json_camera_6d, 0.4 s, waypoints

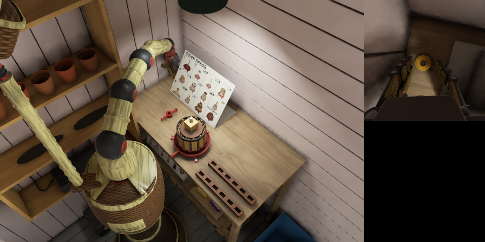R -41 -325 2016, 16 47 87, 81 44 -39, 58. Base. Camera 1442, -5 -61 -79
{"arm": {"position": [-0.041, -0.325, 2.016], "rotation": [0.565, -0.765, 0.309, 0.809, 0.439, -0.392], "gripper": 0.058}, "base": [0.000, 0.000, 0.000]}

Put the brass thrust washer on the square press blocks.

{"arm": {"position": [-0.041, -0.313, 2.035], "rotation": [0.565, -0.767, 0.306, 0.809, 0.440, -0.390], "gripper": 0.058}, "base": [0.000, 0.000, 0.000]}
